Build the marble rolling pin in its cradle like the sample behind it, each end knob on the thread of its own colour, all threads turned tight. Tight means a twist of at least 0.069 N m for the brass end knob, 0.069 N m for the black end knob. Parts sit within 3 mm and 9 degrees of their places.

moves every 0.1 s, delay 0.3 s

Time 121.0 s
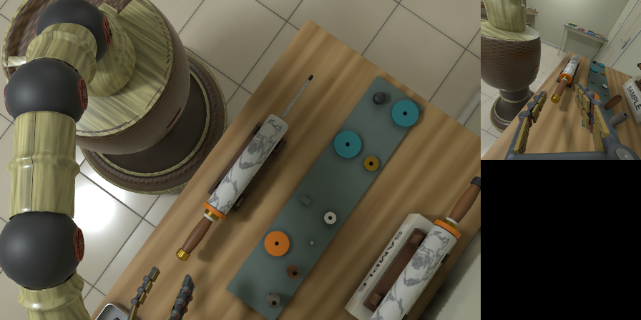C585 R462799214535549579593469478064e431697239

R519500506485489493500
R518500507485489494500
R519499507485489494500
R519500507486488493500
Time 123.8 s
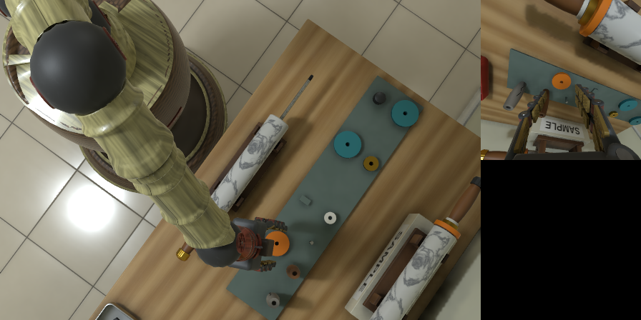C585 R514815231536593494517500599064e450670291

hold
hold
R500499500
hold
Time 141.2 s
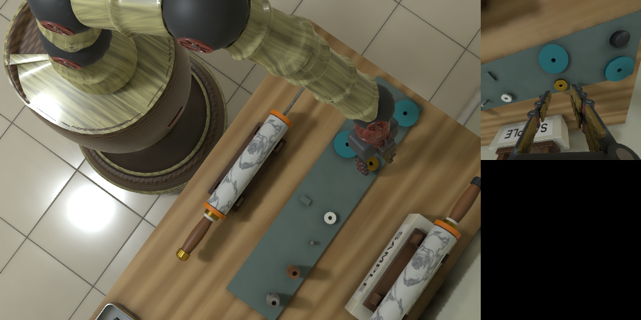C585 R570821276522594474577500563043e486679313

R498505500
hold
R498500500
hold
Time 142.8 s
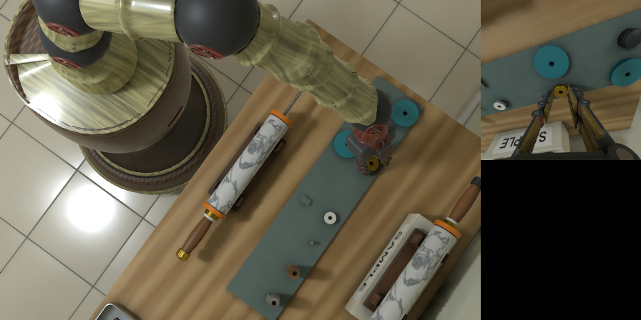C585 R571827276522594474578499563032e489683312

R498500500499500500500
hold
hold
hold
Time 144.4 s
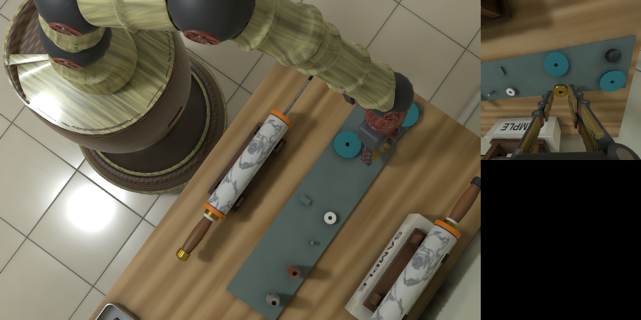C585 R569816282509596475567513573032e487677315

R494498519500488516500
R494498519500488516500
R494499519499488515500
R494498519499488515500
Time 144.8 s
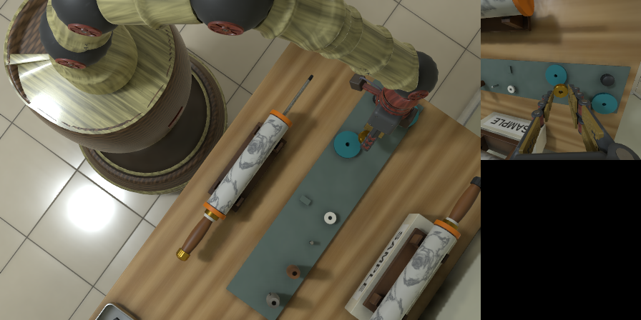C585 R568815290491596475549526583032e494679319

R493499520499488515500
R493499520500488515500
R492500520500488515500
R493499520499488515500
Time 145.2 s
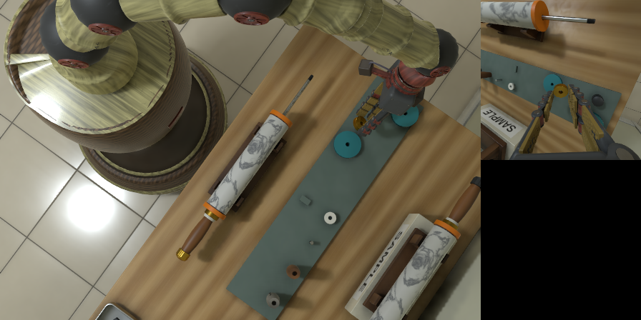C585 R566815298474592471526536590032e501684324

R493499520499488515500
R492500520499488515500
R492499520500488515500
R491499520500488516500
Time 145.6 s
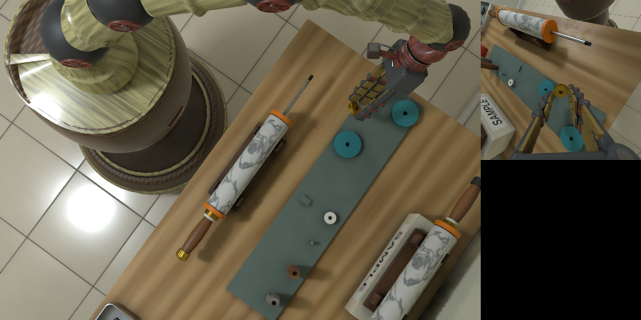C585 R564816307461585464501539592032e507690330

R492500520499488515500
R491500520499488515500
R491499520499488515500
R490500520499488515500
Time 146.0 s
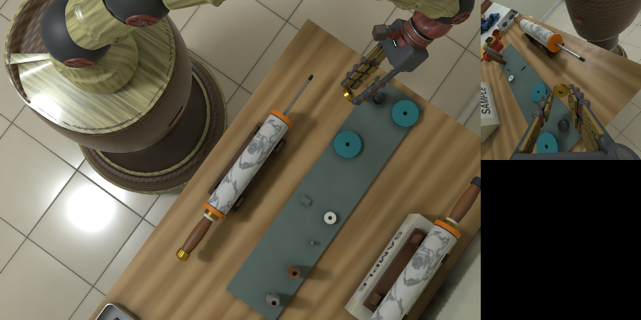C585 R561816316449574456475536590032e513697338

R490500520499488515500
R490500520499489515500
R490499520499489515500
R490499520500488516500
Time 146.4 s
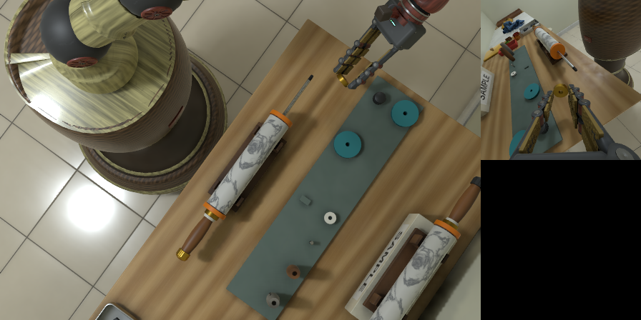C585 R558817325443562445452530583032e517705347

R489500520500488516500
R489500519499488515500
R489499518499488514500
R488500512499490512500
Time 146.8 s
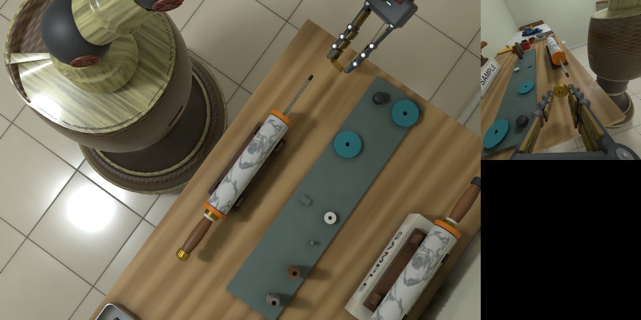C585 R554817334441548435433516573032e519712356

R487501504500493510500
R487501496500496506500
R490501491
R494500493
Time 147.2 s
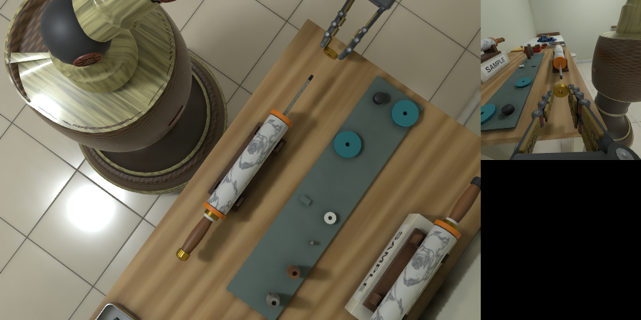C585 R550818340444536425421503561032e518718365

hold
hold
hold
hold
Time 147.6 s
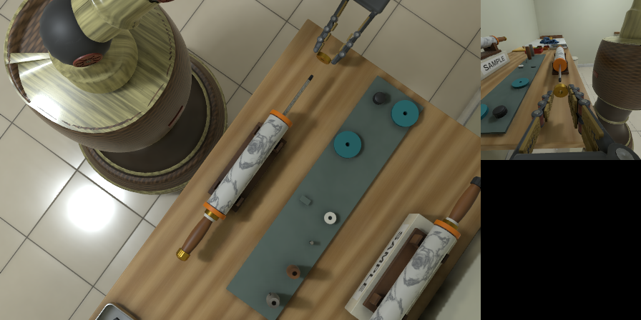C585 R547819338445534424419500559032e518718365

R496498496
R494498492
R491498488
R490498485
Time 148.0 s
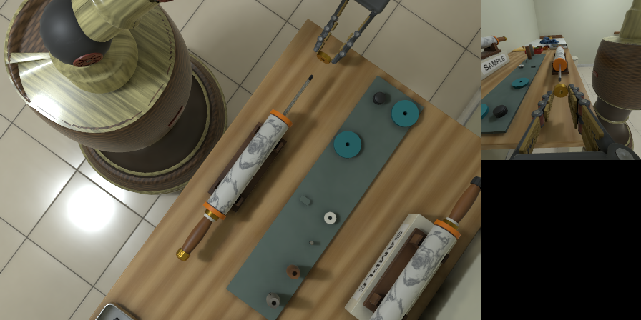C585 R547819338445534424419500559032e518718366

R490499486
R493499490
R495499494
R495500495
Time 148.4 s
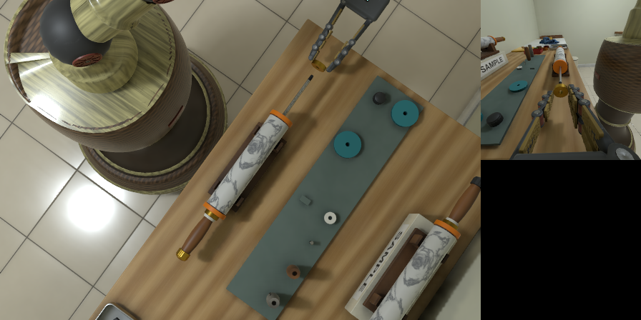C585 R544819333445534424419500559032e517715363

R495501494
R494501494
R494500493
R494498493
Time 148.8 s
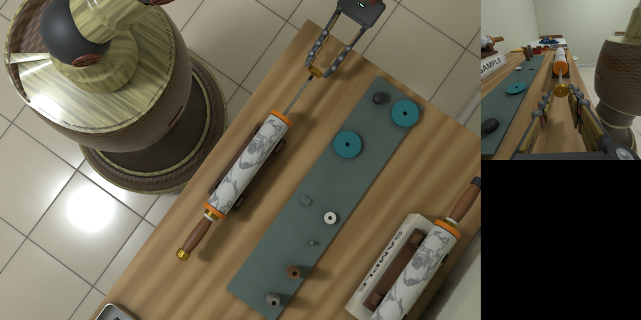C585 R542820330445534424419500559032e517714362

hold
hold
R499498500
hold
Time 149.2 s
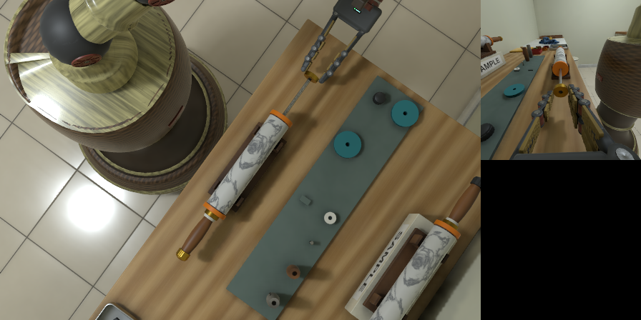C585 R540820327445534424419500559032e516713360

R498498499
R495498495
R491498489
R485498480
R479498473
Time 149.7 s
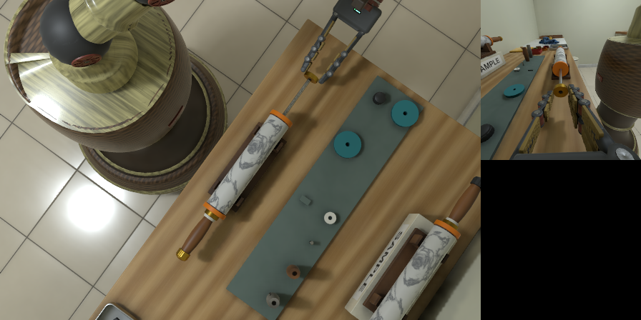C585 R540820327445534424419500559032e516713360

R476498469
R477498468
R479498472
R483498477
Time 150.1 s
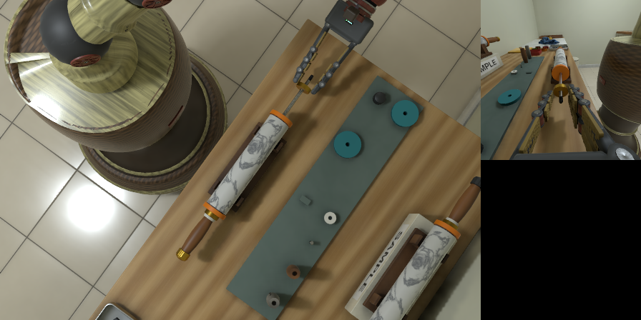C585 R534820320445534424419500559032e515709356

R488498486
R494498493500500500513
R497498498
hold
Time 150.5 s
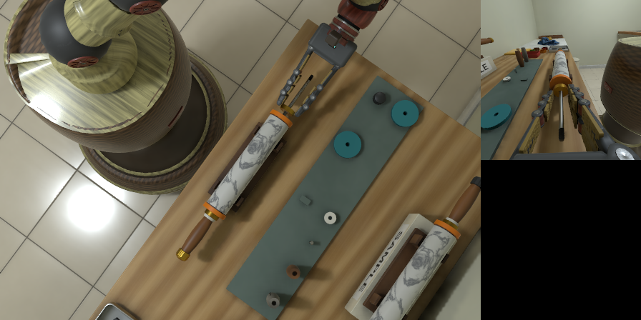C585 R526820308445535424419500559032e513705349

hold
hold
R498499499
hold
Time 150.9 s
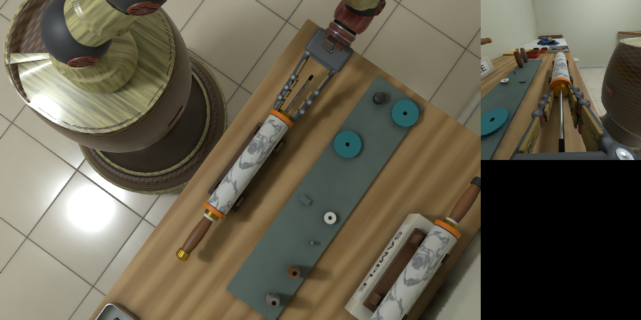C585 R524820306445535424419500559033e512704348

hold
hold
hold
R500492501500500499491
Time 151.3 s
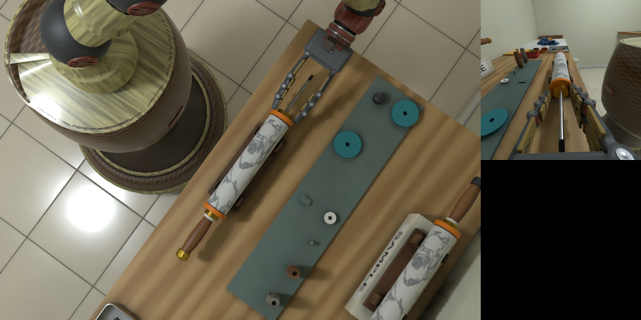C585 R524820306445534424419500559045e512704348

R502484504
R505474507500501499500
R507468507500502498500
R509472500501505494500
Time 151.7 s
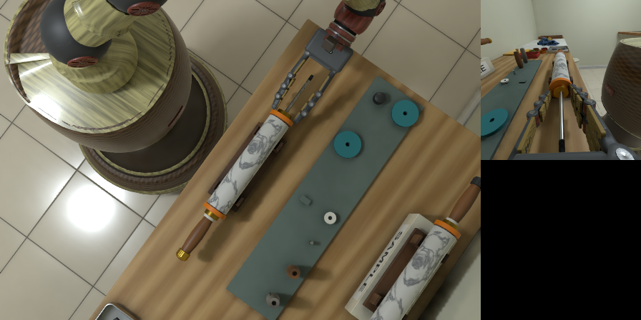C585 R524819306445534424419500559045e512704348

R508480490502508491500
R508488482503510488500
R508492478504511485500
R507494477504511484500
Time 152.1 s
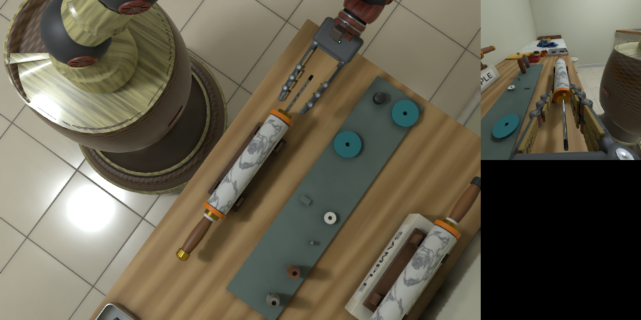C585 R528808308444538426421503562036e508696347

R506493478503511484500
R506493478503512485500
R507494477504512485500
R507494477504511484500
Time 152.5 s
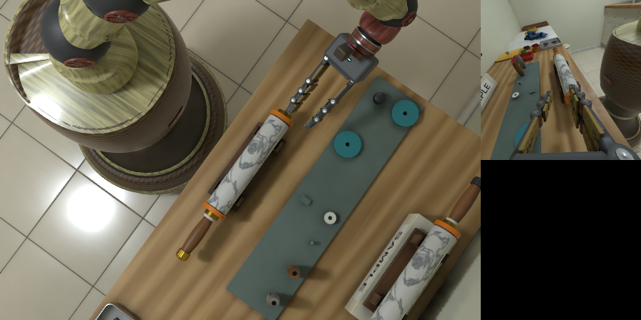C585 R532805300442553438434515573036e504688337

R506494477503511484500
R505494477503511484500
R505495477504511484500
R505495477504512484500
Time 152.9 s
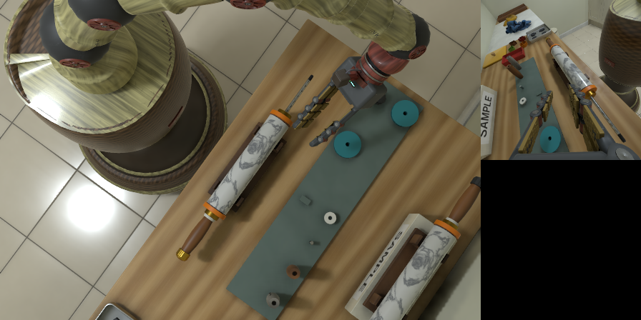C585 R535803290446568450452524584036e498681327

R505496477504512485500
R505498477503511485500
R505498477503511484500
R503499478503511484500
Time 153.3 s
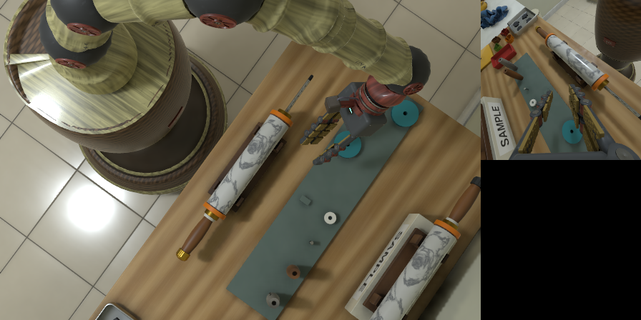C585 R537802280456582463474528592036e490674319

R503499478504511484500
R503500477504511485500
R504501477504512484500
R504501478503512484500
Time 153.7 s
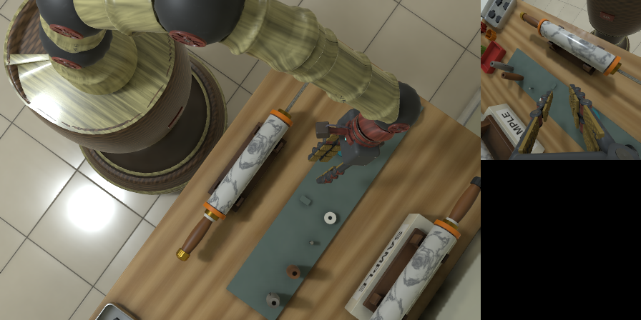C585 R540802270470592473496527596036e483670312

R503501478503511484500
R503501478503511484500
R502502478504511484500
R503502478504511485500
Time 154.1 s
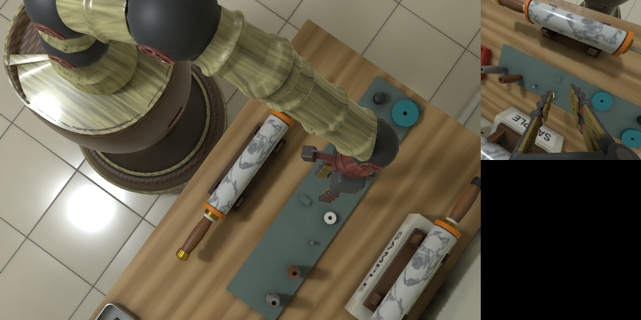C585 R542803261488598482519520596036e476668306

R503504479503511485500
R503510482502510488500
R503516486502507491500
R504523491501504494500
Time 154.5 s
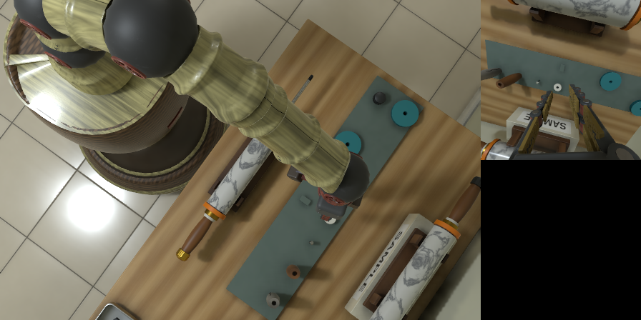C585 R543804252508599487538509592036e470666301

R504528495
R503523498
R501514499
R499505500
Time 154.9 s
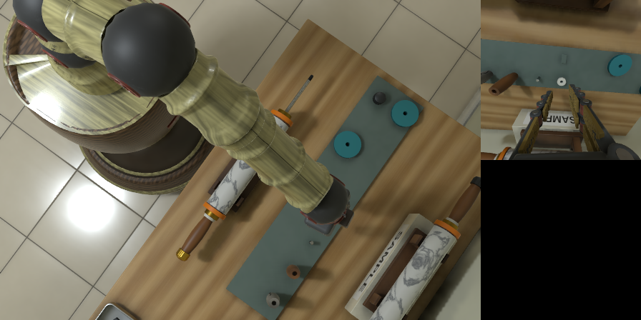C585 R545811245521597488548500588036e471670296

hold
hold
R499501500
R500504500
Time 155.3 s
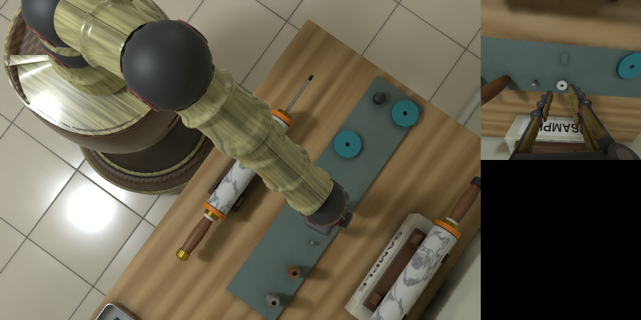C585 R547819245521597488549500587036e474674294

R500508501
R500511501
R500513501
R500511501
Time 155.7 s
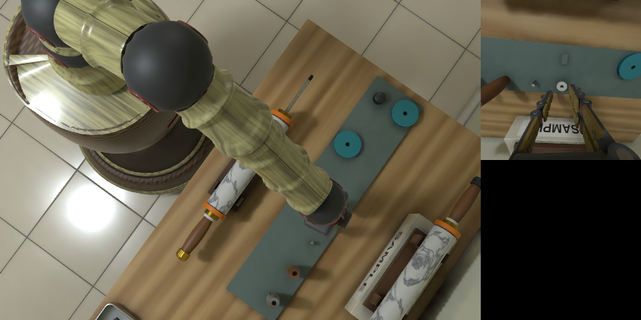C585 R547820245521597488548500587036e475674293

R499506501
R498501500
R498499500
hold
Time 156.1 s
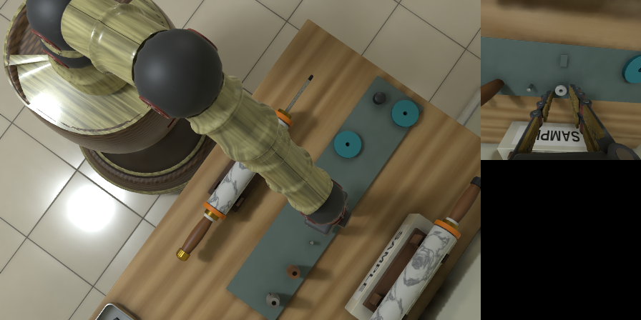C585 R547826245521597488548500587036e478677292

R499499500500500500484
hold
hold
hold
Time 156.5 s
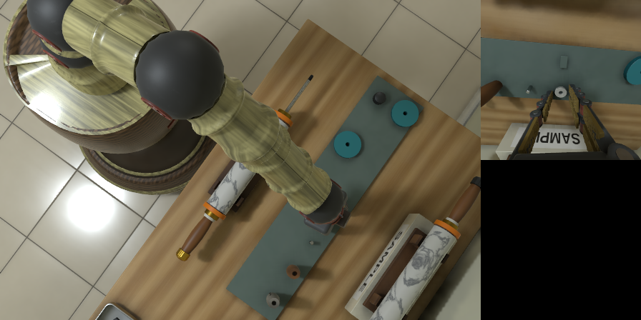C585 R547826245521597488548500587036e478678292

hold
hold
hold
hold
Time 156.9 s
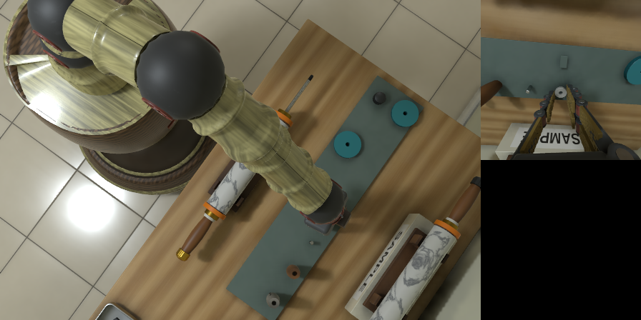C585 R547827245521597488548500587025e478678291

R498493500
R498486500
R499476501500499500500
R500471505500498502500
R503475513499496506500
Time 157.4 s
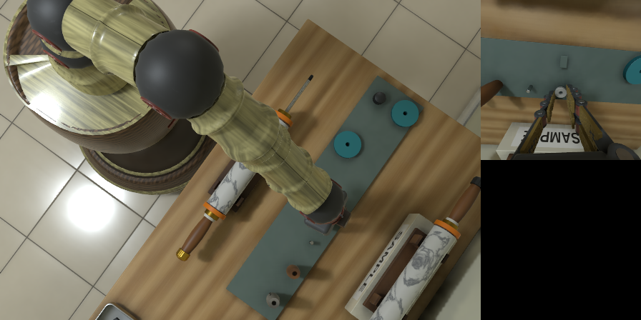C585 R547825245521597488548500587025e478677292

R504484521498493511500
R506491527497491514500
R506494529496490515500
R505495531496490515500
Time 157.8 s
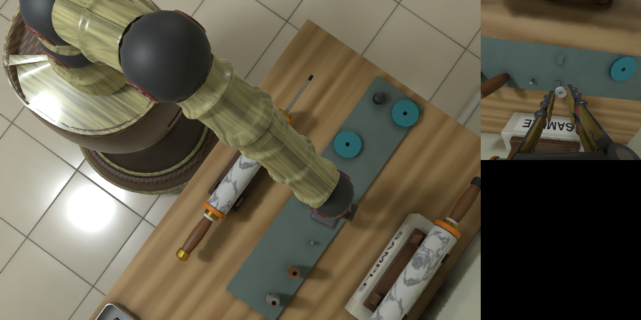C585 R548815249516598488544504590025e475672296

R505495531496490515500
R505495531497490515500
R505495531497490515500
R505496532497489516500
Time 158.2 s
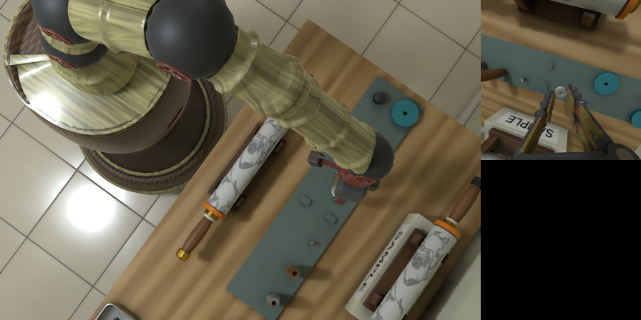C585 R551813261496599483529517594025e482673303

R504497532497489516500
R505496532497490515500
R504496531496490515500
R504497531496490515500
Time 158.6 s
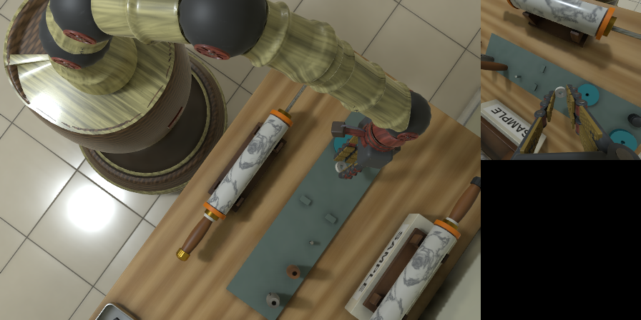C585 R554812275477594476508526596025e491677311

R504497532497490515500
R503497532497490515500
R501498531497490515500
R500499531496489516500
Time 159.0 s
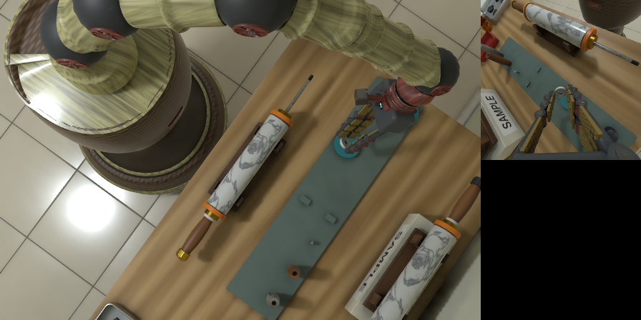C585 R557811288461586467487531594025e501684320

R499500531496489516500
R497501531496490515500
R495502531497490515500
R494503531497490515500
